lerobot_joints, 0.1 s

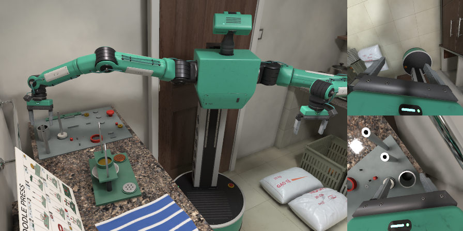R joints 130 62 106 50 56 70 -103, 224 -961 110, 26 -1 -97, -3 -100 0, 82. L joints 84 68 -72 126 95 -101 58, 448 316 188, 0 0 -100, 0 -100 0, 110. Torso joints 685. Base. Camera 1448 -392 814, -88 7 -47, 7 100 3
{"right_j1.pos": 129.7, "right_j2.pos": 61.7, "right_j3.pos": 105.7, "right_j4.pos": 50.4, "right_j5.pos": 55.5, "right_j6.pos": 69.7, "right_j7.pos": -102.8, "right_grip.pos": 74, "left_j1.pos": 84.1, "left_j2.pos": 68.2, "left_j3.pos": -72.3, "left_j4.pos": 125.9, "left_j5.pos": 95.5, "left_j6.pos": -101.2, "left_j7.pos": 58.0, "left_grip.pos": 100, "t1.pos": 685.0, "forward.pos": 0.0, "left.pos": 0.0, "turn_left.pos": 0.0}

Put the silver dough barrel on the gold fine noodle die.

{"right_j1.pos": 128.2, "right_j2.pos": 63.4, "right_j3.pos": 107.8, "right_j4.pos": 49.2, "right_j5.pos": 55.2, "right_j6.pos": 68.8, "right_j7.pos": -102.9, "right_grip.pos": 74, "left_j1.pos": 84.1, "left_j2.pos": 68.1, "left_j3.pos": -72.3, "left_j4.pos": 126.0, "left_j5.pos": 95.5, "left_j6.pos": -101.2, "left_j7.pos": 58.1, "left_grip.pos": 100, "t1.pos": 685.0, "forward.pos": 0.0, "left.pos": 0.0, "turn_left.pos": 0.0}
